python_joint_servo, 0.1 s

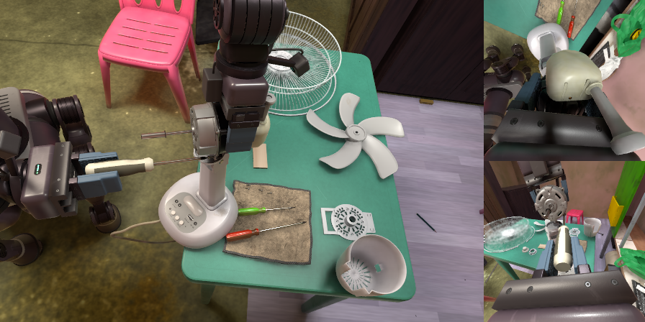R joints 69 7 -73 80 -23 -6 76, 525 328 1025, 21 98 -4, 97 -20 14, 25. L joints 65 103 -73 103 107 -58 91, 531 519 1053, 20 -15 -97, 96 -18 22, 74. Torso joints 247. Camera 788 368 1447, -42 30 -86, 43 90 10
right.servo_j([1.208, 0.114, -1.266, 1.391, -0.406, -0.108, 1.320])
right.gripper.move(0.025)
left.servo_j([1.130, 1.790, -1.270, 1.799, 1.871, -1.015, 1.594])
left.gripper.move(0.074)
torso.move(0.247)

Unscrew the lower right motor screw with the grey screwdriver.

right.servo_j([1.246, 0.113, -1.297, 1.374, -0.661, -0.115, 1.080])
right.gripper.move(0.000)
left.servo_j([1.131, 1.787, -1.266, 1.799, 1.903, -1.023, 1.571])
left.gripper.move(0.065)
